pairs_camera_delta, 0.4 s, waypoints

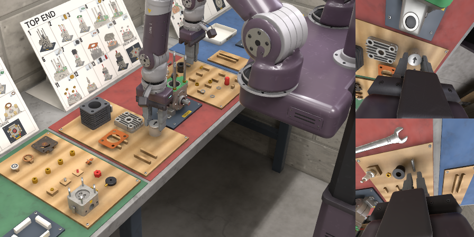R 49 -211 1737, -2 80 59, 58 -48 66, 14. L -66 13 1432, -1 80 60, 88 29 -37, 36. Base. Camera 1771, 2 -80 -59

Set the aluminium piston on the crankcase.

R: position x=+0 y=+0 z=+0 rotation rx=+0.0 ry=+0.0 rz=+0.0 | L: position x=+14 y=-120 z=-57 rotation rx=+0.0 ry=+2.5 rz=+1.9 grip=-8 | base forward=+0 left=+0 turn_left=+0.0
